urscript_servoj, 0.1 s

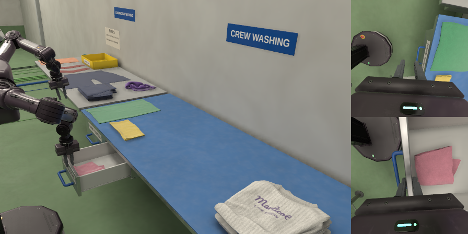R joints 91 68 -122 130 -64 -19 59, 302 -254 777, 0 0 -100, 100 -2 0, 16. L joints 134 49 -122 127 -73 16 73, 417 193 991, 14 0 -99, 99 -2 14, 25. Torso joints 688. Base. Camera -20 -1670 1629, 53 75 -39, 82 -57 2
servoj([1.5883, 1.1869, -2.1354, 2.2689, -1.1231, -0.3384, 1.0248]) # right
rq_move(218) # right
servoj([2.3338, 0.8475, -2.1328, 2.2159, -1.2695, 0.2712, 1.2732]) # left
rq_move(197) # left
set_torso([0.688])
set_base([0.000, 0.000, 0.0000])

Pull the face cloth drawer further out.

servoj([1.5830, 1.2000, -2.1406, 2.2862, -1.1239, -0.3539, 1.0198]) # right
rq_move(227) # right
servoj([2.3340, 0.8471, -2.1324, 2.2166, -1.2698, 0.2713, 1.2743]) # left
set_base([0.000, 0.000, -0.0001])
